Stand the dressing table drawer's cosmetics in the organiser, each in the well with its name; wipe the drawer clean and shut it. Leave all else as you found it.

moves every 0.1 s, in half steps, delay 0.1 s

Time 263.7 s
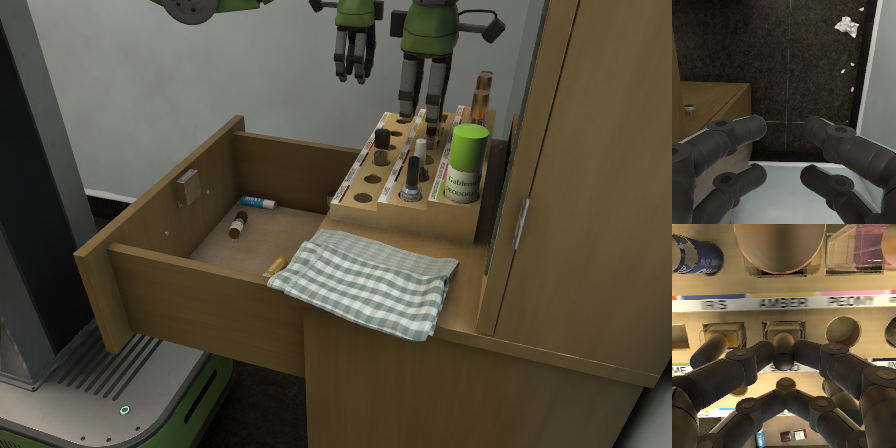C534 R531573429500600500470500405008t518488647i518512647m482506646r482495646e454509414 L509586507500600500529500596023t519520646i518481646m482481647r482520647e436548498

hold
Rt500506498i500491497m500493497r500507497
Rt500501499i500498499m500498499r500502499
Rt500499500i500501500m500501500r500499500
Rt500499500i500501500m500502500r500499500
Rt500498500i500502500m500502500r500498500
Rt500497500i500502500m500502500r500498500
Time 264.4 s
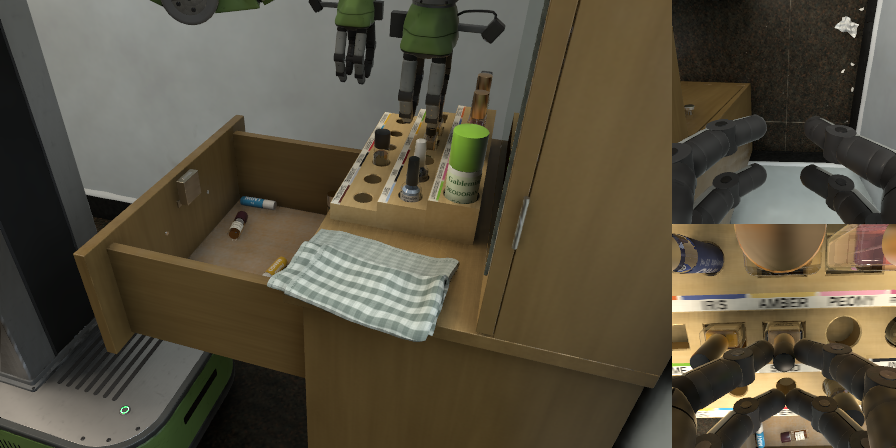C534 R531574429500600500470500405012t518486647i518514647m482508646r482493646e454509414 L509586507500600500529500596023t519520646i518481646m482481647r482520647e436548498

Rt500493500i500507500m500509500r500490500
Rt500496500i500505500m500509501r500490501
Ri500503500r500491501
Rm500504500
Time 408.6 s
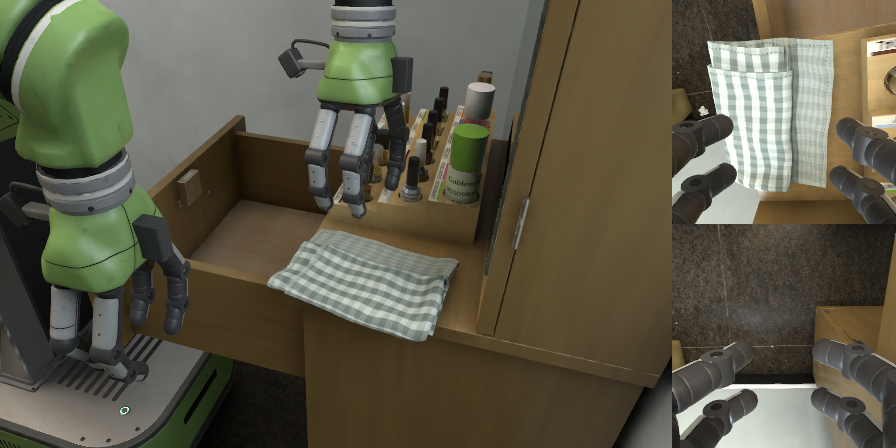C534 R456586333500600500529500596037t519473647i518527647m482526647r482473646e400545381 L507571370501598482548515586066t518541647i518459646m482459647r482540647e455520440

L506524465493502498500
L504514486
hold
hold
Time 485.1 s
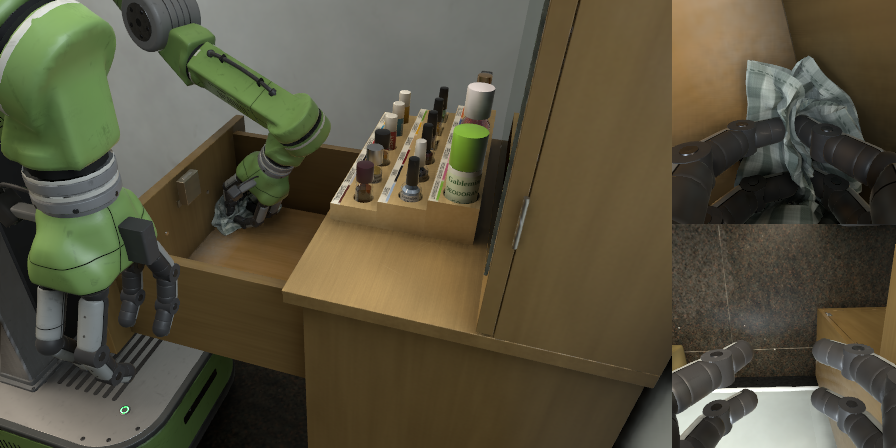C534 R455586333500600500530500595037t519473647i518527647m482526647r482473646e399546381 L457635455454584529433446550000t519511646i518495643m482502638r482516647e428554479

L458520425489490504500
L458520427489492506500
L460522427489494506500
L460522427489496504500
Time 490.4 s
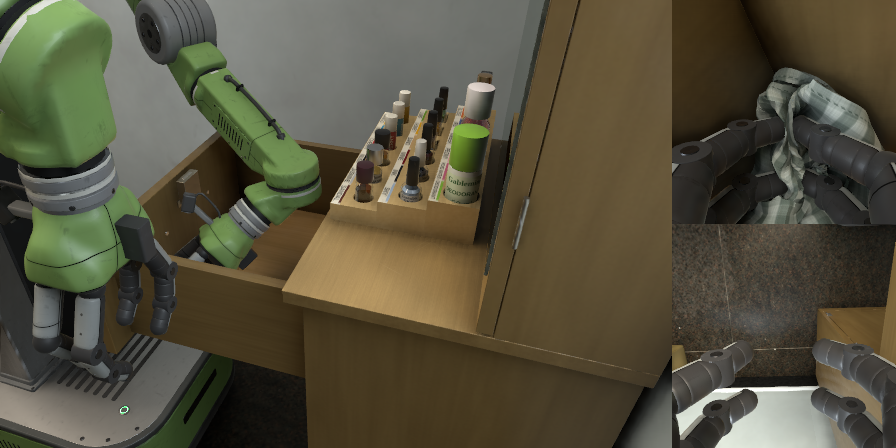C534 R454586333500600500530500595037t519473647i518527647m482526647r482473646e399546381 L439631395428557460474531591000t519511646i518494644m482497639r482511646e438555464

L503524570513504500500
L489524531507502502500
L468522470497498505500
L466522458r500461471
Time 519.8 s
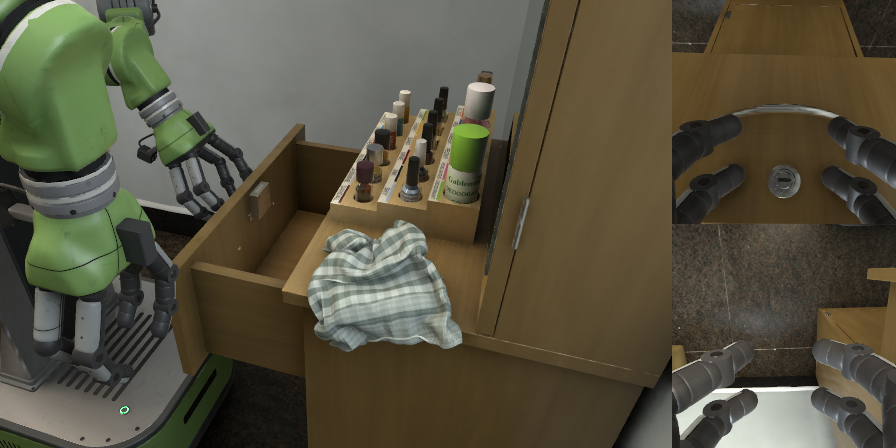C534 R454586333500600500530500595037t519473647i518527647m482526647r482473646e399546381 L461609426554582483530500595054t519535647i518465646m482466646r482535646e402559509

L597500469
L588500472m500499500
L577498478
L558498484
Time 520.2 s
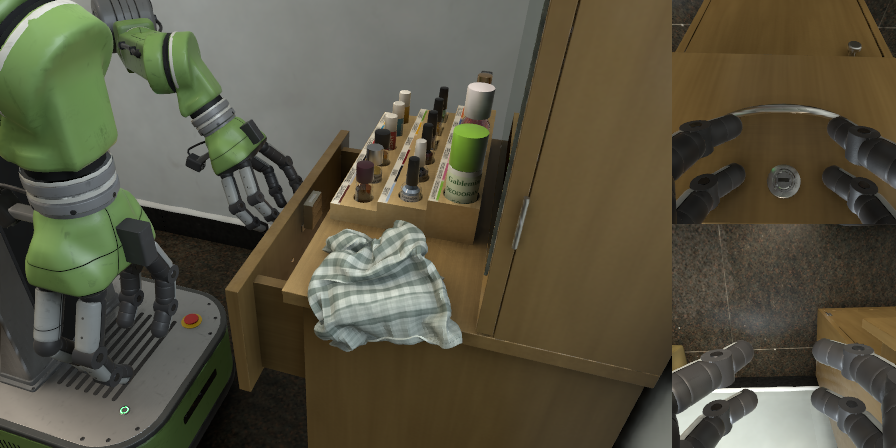C534 R454586333500600500530500595037t519473647i518527647m482526647r482473646e399546381 L481609420554582483530500595054t519535647i518465646m482466647r482535646e406561496

L542498487r500500501
L531498490
L529498491
L523498493
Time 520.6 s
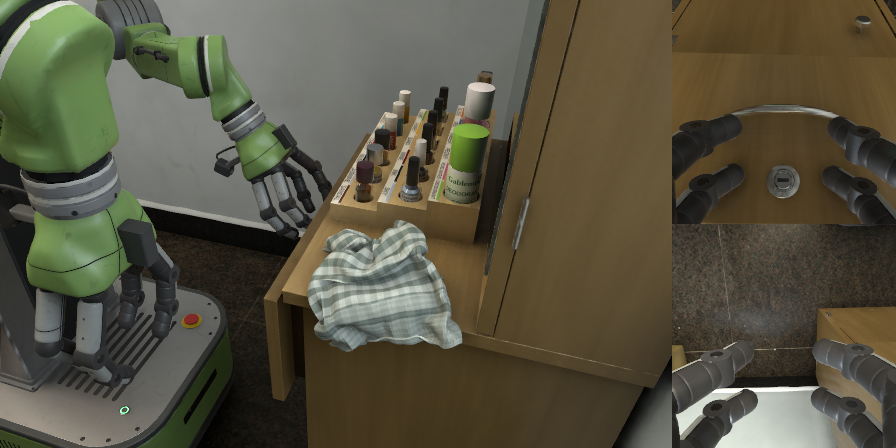C534 R454586333500600500530500595037t519473647i518527647m482526647r482473646e399546381 L491609417554582483530500595054t519535647i518465646m482465647r482535647e411561489

L515498495r500501500
L510498497
L508498498
L508498498m500500501
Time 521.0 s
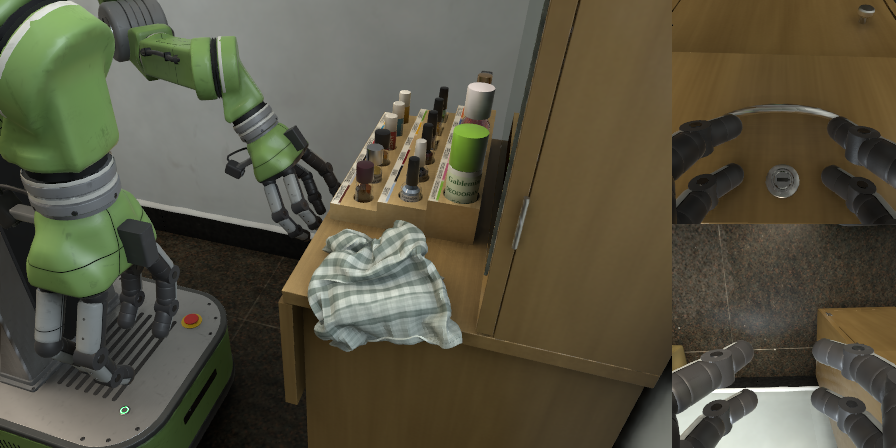C534 R454586333500600500530500595037t519473647i518527647m482526647r482473646e399546381 L495609416554582483530500596054t519535647i518465646m482465647r482535647e413561487

L508498498
L508498498
L508500498
hold
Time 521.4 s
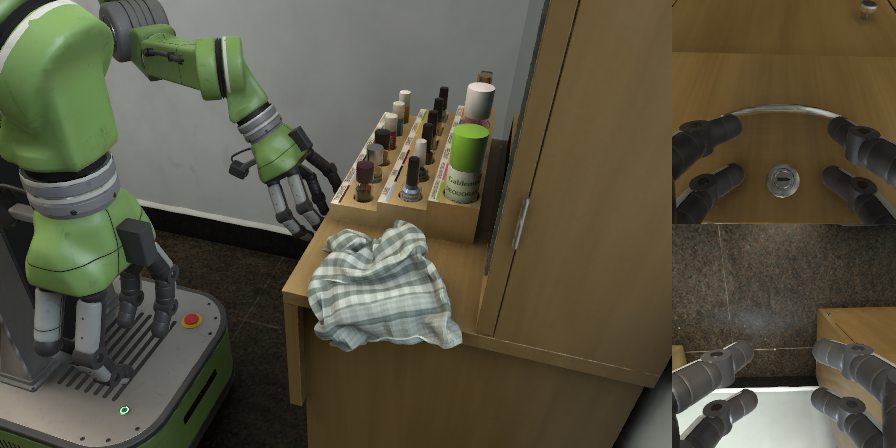C534 R454586333500600500530500595037t519473647i518527647m482526647r482473646e399546381 L496609415554582483530500595054t519535647i518465646m482465647r482535647e414561486

hold
hold
L485498505t500503500i500497500m500497500r500503500
L460496513t500508500i500492500m500490500r500510500
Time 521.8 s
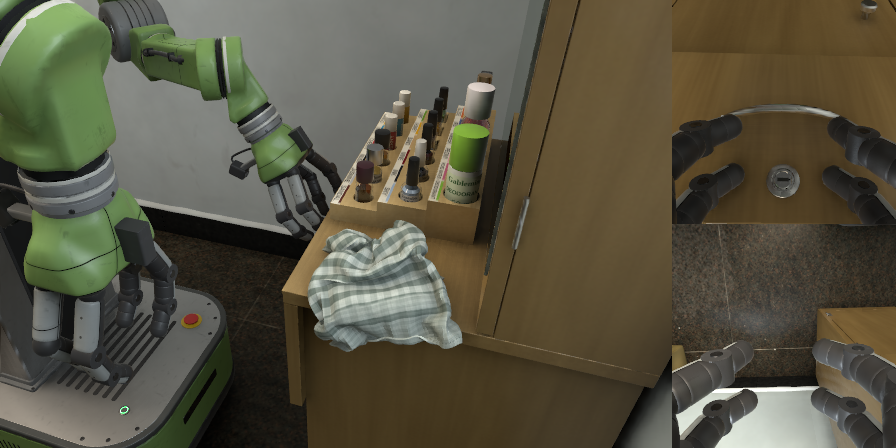C534 R454586333500600500530500595037t519473647i518527647m482526647r482473646e399546381 L496609415554582483530500595054t519535647i518465646m482465647r482535647e414561486

L426492525500500500500t500513500i500486500m500485499r500515500
L407476531t500515500i500485500m500485500r500515500
L405458532i500489500
L418450526m500495500
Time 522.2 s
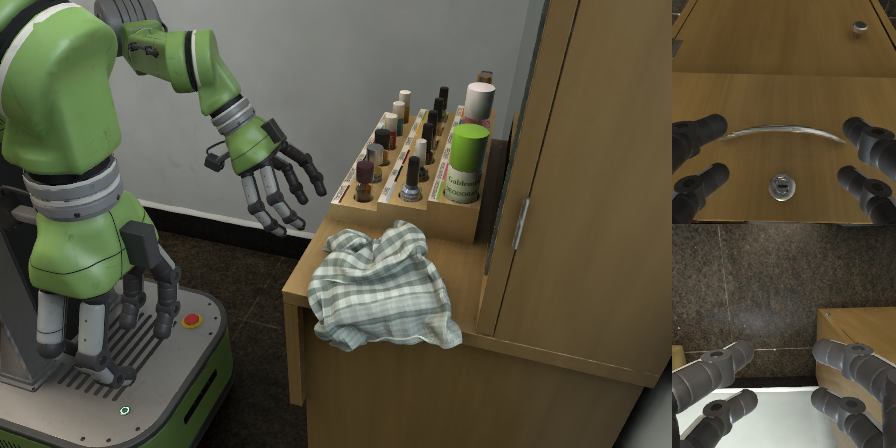C534 R455586333500600500530500595037t519473647i518527647m482526647r482473646e399546381 L484607419555582483530500595079t519548647i518453647m482452647r482548647e407561494

L441458519
L462472514
L482486508
L490496503
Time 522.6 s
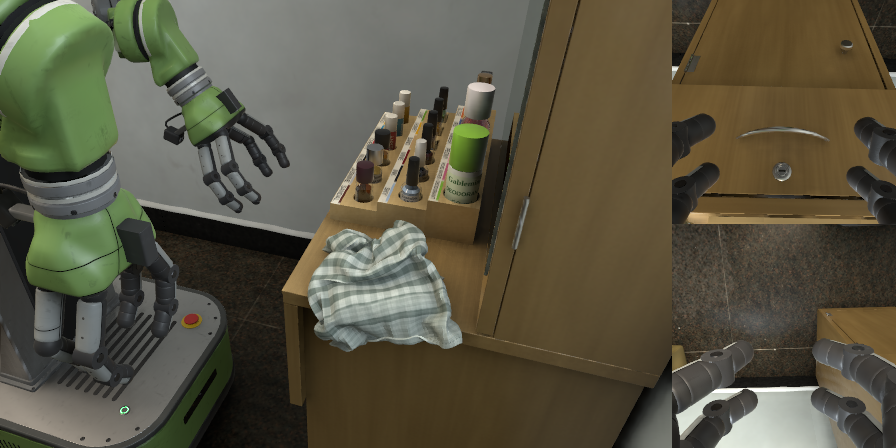C534 R454586333500600500530500595037t519473647i518527647m482526647r482473646e399546381 L471598423555582483530500595089t519553647i518448647m482447647r482553647e403559503

hold
hold
hold
hold
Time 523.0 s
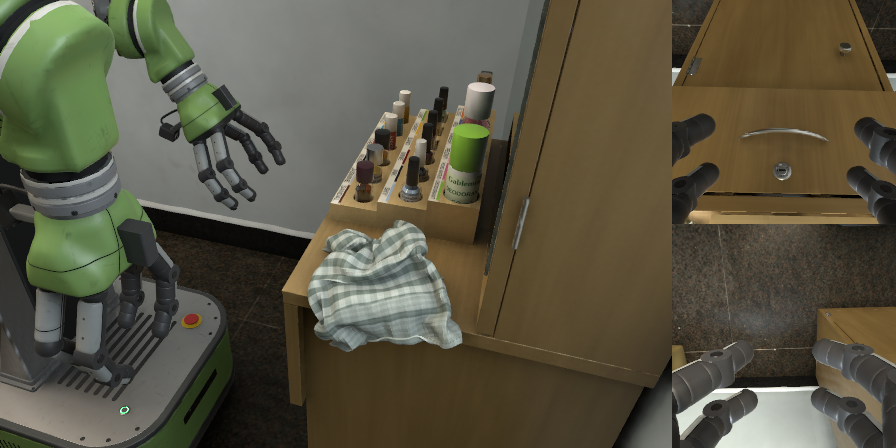C534 R454586333500600500530500595037t519473647i518527647m482526647r482473646e399546381 L470598423555582483530500595090t519553647i518448647m482447647r482553647e403558503

hold
hold
hold
hold
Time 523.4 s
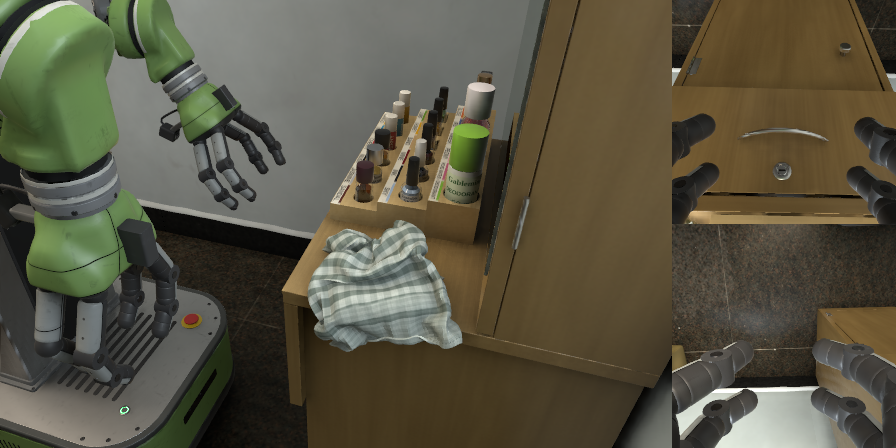C534 R454586333500600500530500595037t519473647i518527647m482526647r482473646e399546381 L470598423555582483530500595090t519553647i518448647m482447647r482553647e403558503

hold
hold
hold
hold
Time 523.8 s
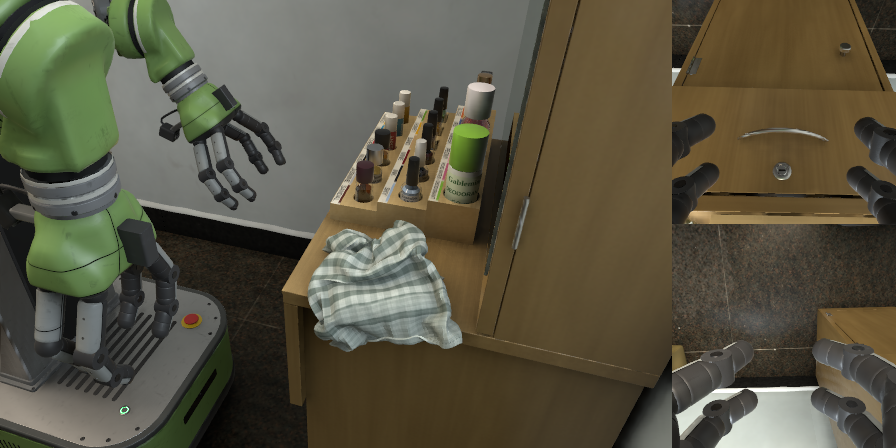C534 R454586333500600500530500595037t519473647i518527647m482526647r482473646e399546381 L470598423555582483530500595090t519553647i518447647m482447647r482553647e403558503

done
